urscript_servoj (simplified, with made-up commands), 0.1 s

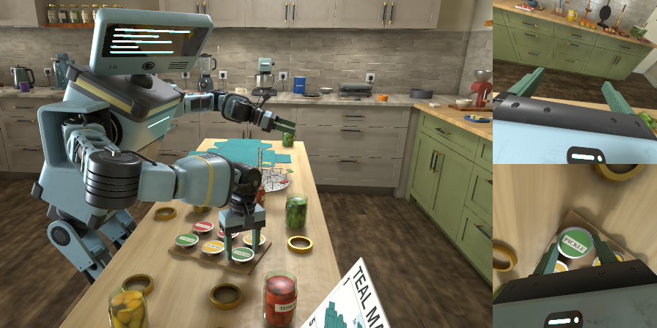R joints 116 53 -102 105 87 -78 108, 495 -281 38, 0 1 -100, -84 -55 0, 65. L joints 111 66 -86 130 15 -66 -98, 588 286 250, 96 2 -27, 2 -100 0, 110. Torso joints 406. Base. Camera 637 -1065 553, -16 93 -32, 99 17 1
right: servoj([2.0308, 0.9271, -1.7764, 1.8266, 1.5186, -1.3644, 1.8928])
right: rq_move(105)
left: servoj([1.9442, 1.1531, -1.5044, 2.2698, 0.2621, -1.1572, -1.7072])
left: rq_move(0)
set_torso([0.406])
set_base([0.000, 0.000, 0.0000])

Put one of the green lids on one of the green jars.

right: servoj([2.0751, 0.9304, -1.7662, 1.8356, 1.5540, -1.4017, 1.8923])
right: rq_move(114)
left: servoj([1.9446, 1.1545, -1.5040, 2.2709, 0.2622, -1.1569, -1.7070])
